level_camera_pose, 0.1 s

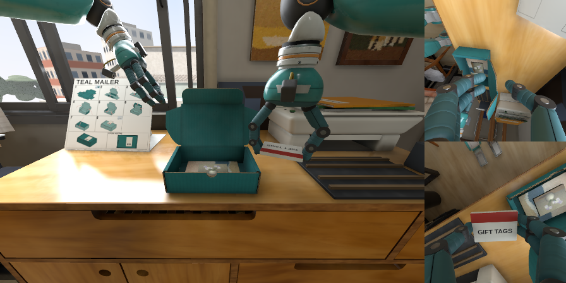R 140 130 270, 1 100 -1, -89 2 45, 70, tips 0 -45 145, 12 43 147, -12 42 146. L -149 50 416, 51 85 -10, 1 11 99, 34, tips 0 26 145, 12 -25 147, -12 -25 146. Base. Head 0 23. Camera 228, 0 39 92, 100 0 0
R535533317501600499411502545070t500500500i500500500m500500500 L463512354551585490501511599034t500500500i500500500m500500500 B500500500 E500500

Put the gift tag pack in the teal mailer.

R525533319502600499405502530056t500510499i500492500m500490499 L463512354551585490501511599033t500501499 E500499
